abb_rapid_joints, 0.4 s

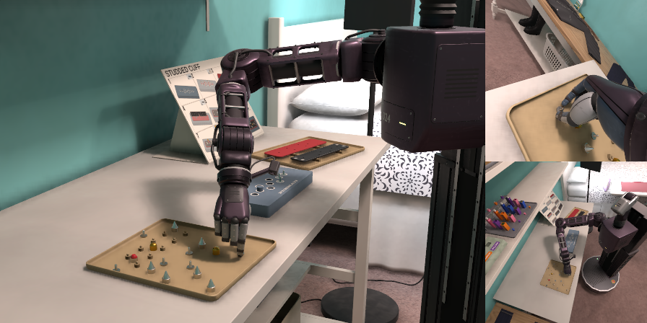R joints 84 33 -113 107 71 -30 9, 434 14 18, -1 0 -100, 29 96 0, 6, tips 13 26 104, 13 52 105, 5 37 62, -8 34 55, -18 33 50. Torso joints 632. Base. Camera 695 994 475, -25 -93 -27, -97 26 0
MoveAbsJ [84.5,33.0,-113.1,107.3,71.2,-30.1,9.1], vmax, fine, tool0;
g_MoveTo 5.6;
Set_thumb [12.6,26.5,104.4];
Set_index [12.9,52.5,105.4];
Set_middle [5.5,36.9,62.1];
Set_ring [-8.0,33.6,55.3];
Set_little [-17.6,32.8,50.2];
Set_torso [632.3];
Set_base [0.0,0.0,0.0];

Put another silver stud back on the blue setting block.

MoveAbsJ [84.5,33.0,-113.1,107.3,71.1,-30.1,9.1], vmax, fine, tool0;
g_MoveTo 0.0;
Set_thumb [12.6,31.5,104.5];
Set_index [13.9,45.7,105.6];
Set_middle [5.4,36.9,61.4];
Set_ring [-8.1,33.5,55.3];
Set_little [-17.4,32.9,50.3];
Set_base [-0.1,0.0,0.0];
